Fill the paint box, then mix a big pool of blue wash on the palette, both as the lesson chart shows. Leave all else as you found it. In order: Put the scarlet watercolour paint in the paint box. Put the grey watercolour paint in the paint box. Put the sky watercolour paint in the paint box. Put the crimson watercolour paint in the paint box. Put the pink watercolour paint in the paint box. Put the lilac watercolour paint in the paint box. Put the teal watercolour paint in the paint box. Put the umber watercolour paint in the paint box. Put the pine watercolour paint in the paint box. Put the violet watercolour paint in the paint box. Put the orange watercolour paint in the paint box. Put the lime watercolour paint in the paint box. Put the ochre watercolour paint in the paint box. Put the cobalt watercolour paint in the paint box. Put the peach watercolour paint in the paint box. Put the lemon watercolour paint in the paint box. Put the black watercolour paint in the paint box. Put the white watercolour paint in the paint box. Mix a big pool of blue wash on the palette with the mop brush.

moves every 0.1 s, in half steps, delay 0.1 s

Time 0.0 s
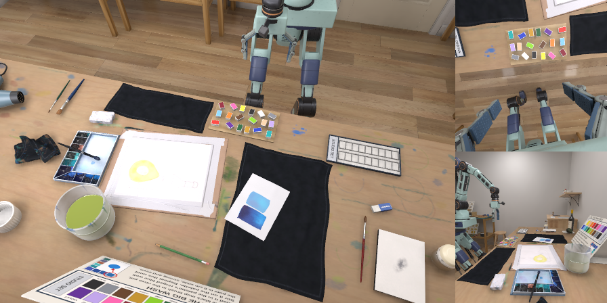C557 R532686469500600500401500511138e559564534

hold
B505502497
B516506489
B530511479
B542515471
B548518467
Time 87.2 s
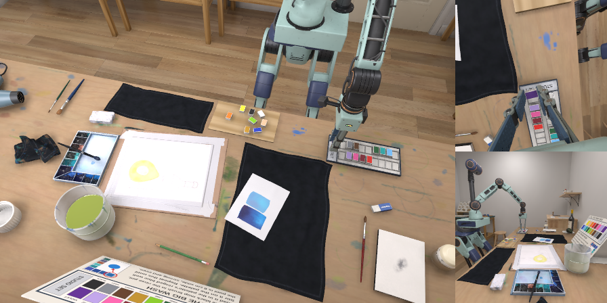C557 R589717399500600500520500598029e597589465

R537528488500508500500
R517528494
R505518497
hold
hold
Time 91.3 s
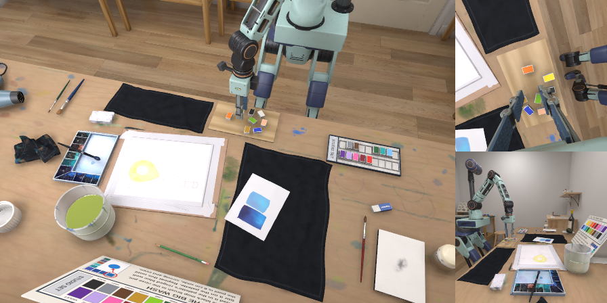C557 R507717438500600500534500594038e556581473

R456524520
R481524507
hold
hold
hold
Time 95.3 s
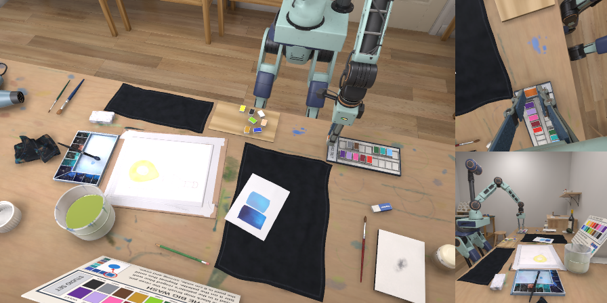C557 R588716405500600500528500596029e598586468

R598500459
R597500458499498498500
R594502459
R587512460499498498500
R577522466
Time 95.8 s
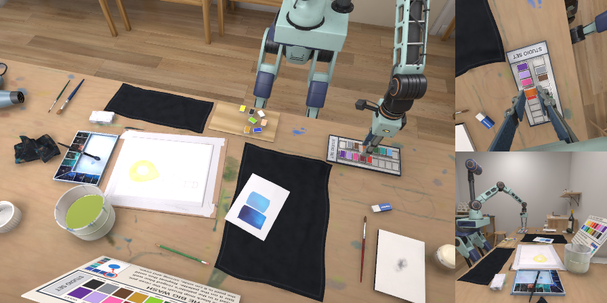C557 R615717393500600500527500596029e610595465

R550530479
R522530491
R505518497
hold
hold
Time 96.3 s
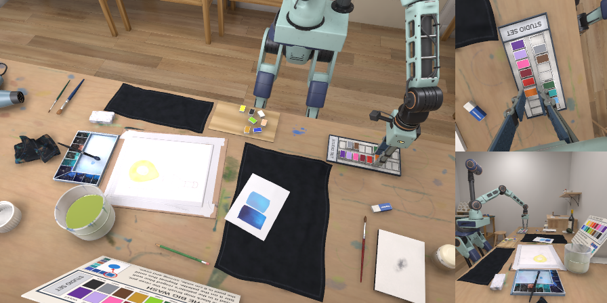C557 R625723389500600500526500596029e615604462

hold
R500506500498498501500
R500510500
R500512500
R500514500
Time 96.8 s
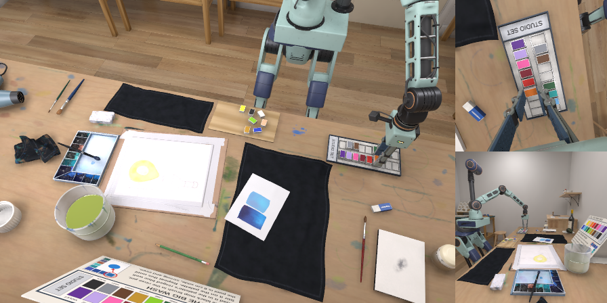C557 R625724389500600499526501597029e616604462

R500512500
R500510500
R500506500
R500504500
hold
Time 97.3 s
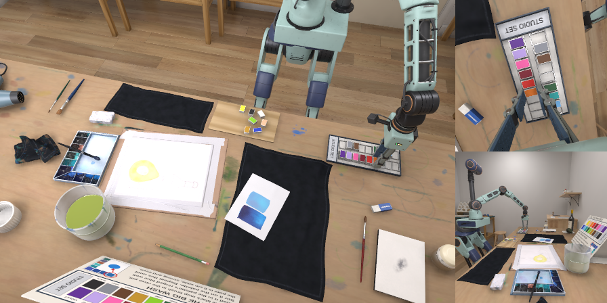C557 R625727389500600499526501597029e616606461

hold
R500502500500500500510
R500502500500500500506
hold
hold
R500490500
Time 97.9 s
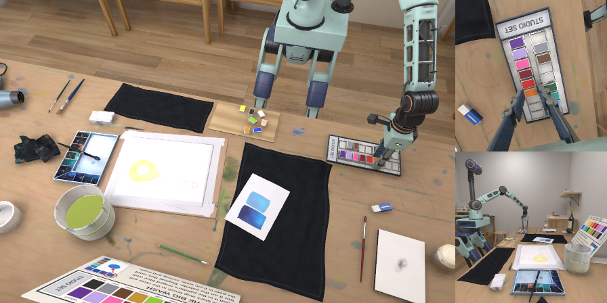C557 R625727389500600499526501597035e616606461

R500476500
R488462504
R469452514500496500500
R449456523500488500500
R433476532502478499500
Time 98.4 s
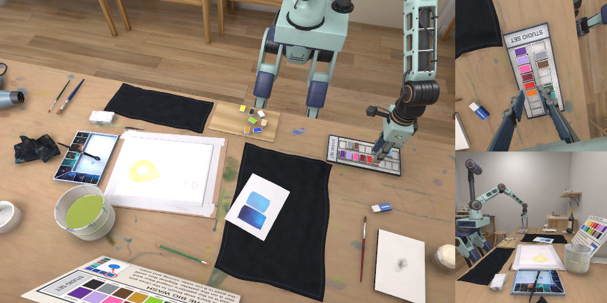C557 R620718391500600499523501597035e614600464

R421494535503474501500
R412500538501474502500
R409500542500474500500e456466511
R407500542500472500500
R408500540501474502500
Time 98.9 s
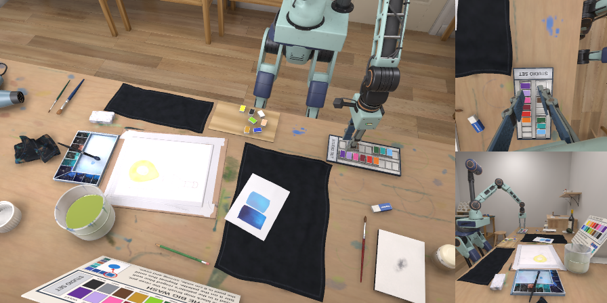C557 R597716402500600499499501600035e602588467

R406500541501474502500
R406500541502474499500
R407500542502474499500
R407500542501474502500
R409500542501474502500
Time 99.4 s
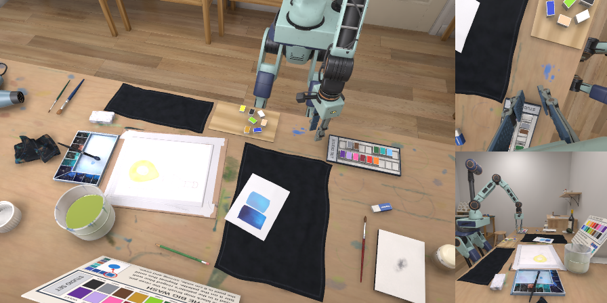C557 R571717413501600499473501596035e586581470

R407500542501474502500
R406498541500474500500
R409500542500474500500
R408500540501474502500
R406500541501474502500
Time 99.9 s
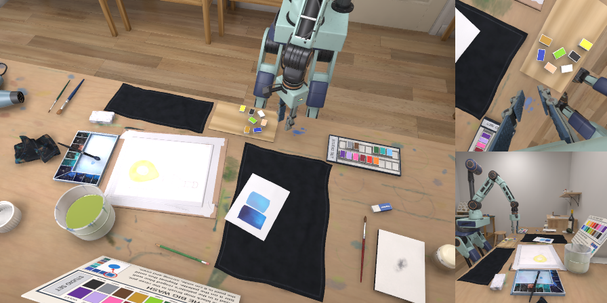C557 R545717425500600499450501587035e570578474

R405500543501474502500
R414502539500474500500
R430508531500478500500
R451516523501484502500
R473524514
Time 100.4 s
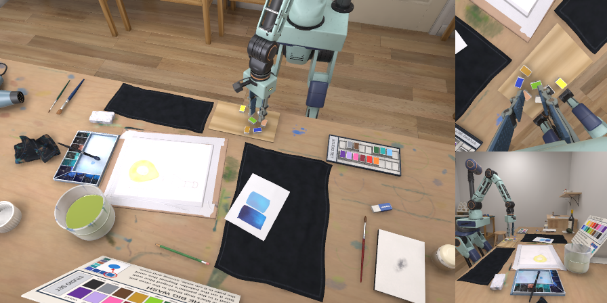C557 R522718435500600499431501573035e555577478

R487520505
R494510501
hold
hold
R500508500
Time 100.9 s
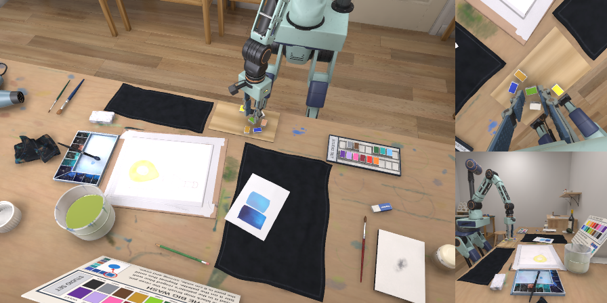C557 R520721436500600500430500572035e551580476

R500518500
R502522499
R502522499
R500516500
R500510500
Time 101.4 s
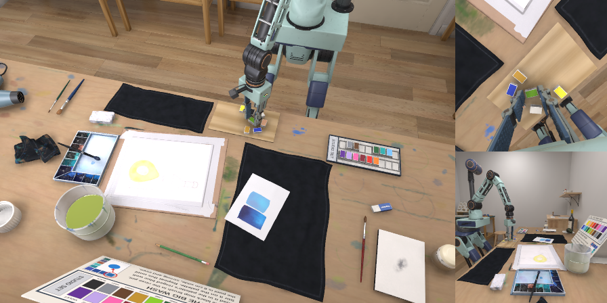C557 R520726436500600500430500572035e550582473

R500506500
hold
hold
R500500500500500500484
hold
hold
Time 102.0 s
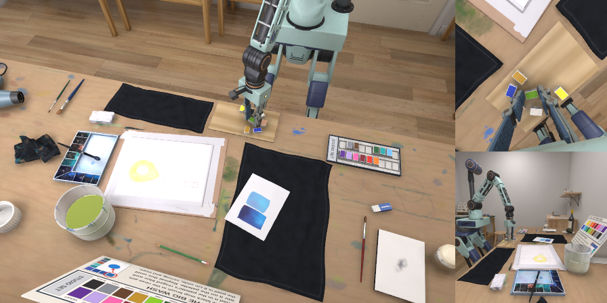C557 R520727436500600500430500572035e550583473

hold
R500496500
R500484500
R504468500
R523454493500504500500
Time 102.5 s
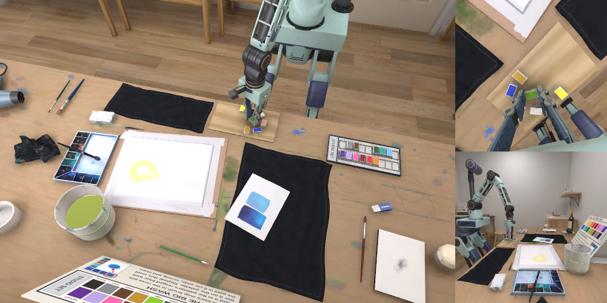C557 R520726436500600500430500572029e550582473

R544452485502510499500
R565470478502520499500
R584488471500528500500
R594498468500530500500
R599500466500530500500
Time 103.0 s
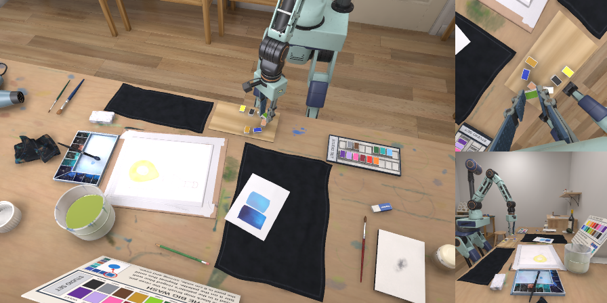C557 R531717432500600500439500579029e562576477

R600502467502528499500
R602500467501528497500
R602500467499530498500
R602500467500530500500
R602500467500530500500
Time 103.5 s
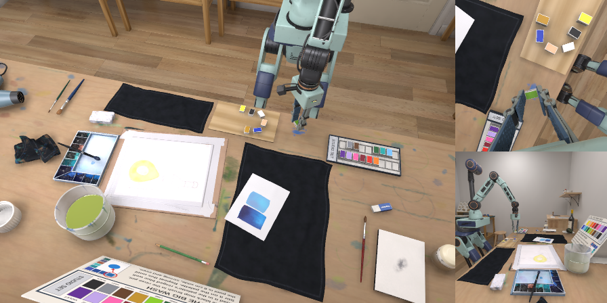C557 R562716422500600500466500594029e579578474

R599500466499530498500
R602502467499530498500
R602500467500530500500
R599500466500530500500
R597500467499530498500
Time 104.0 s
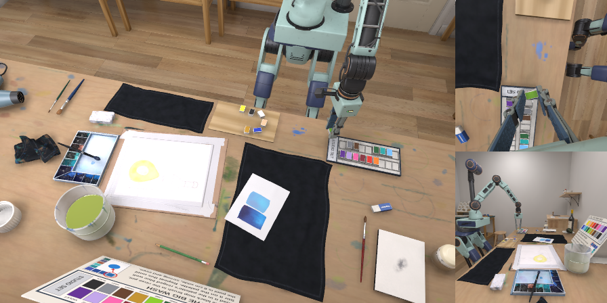C557 R590716413500600501495499600029e597582472

R598502468499530498500
R592502469498530501500
R577510475498524501500
R560520481499516498500
R536528486499510498500
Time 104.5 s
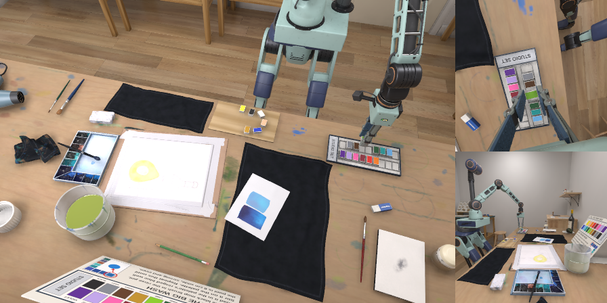C557 R615717404499600500522500598029e612590471

R519530493
R508520498
hold
hold
hold
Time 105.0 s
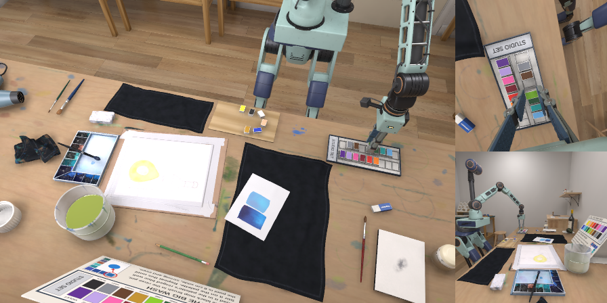C557 R621723403500600500526500597029e615595468

R500504500
R501510502
R501514502
R500514500
R500510500
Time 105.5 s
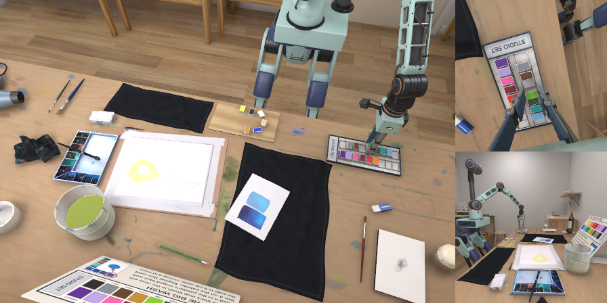C557 R621725403500600500526500597029e615596468

R500508500
R498506501
R498504501
R500502500
hold
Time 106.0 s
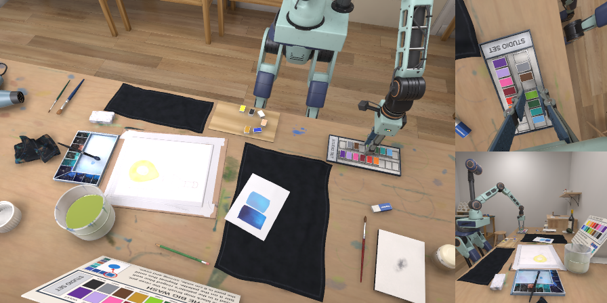C557 R621727403500600500526500597029e615597467

hold
R500502500500500500510
R500502500500500500506
hold
hold
R500492500
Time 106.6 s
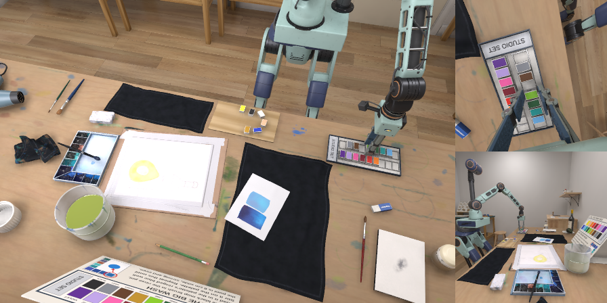C557 R621727403500600500526500597035e616597467

R500478500
R486460503
R462448508
R436456515
R413478519500498500500
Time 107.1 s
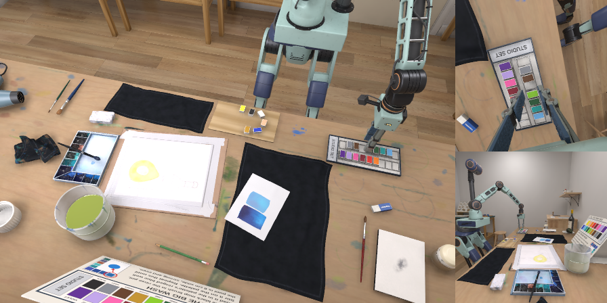C557 R617719404500600500526500597035e613592470

R403494520
R401500521
R401500521501500502503
R402500523
R402500523500498500500
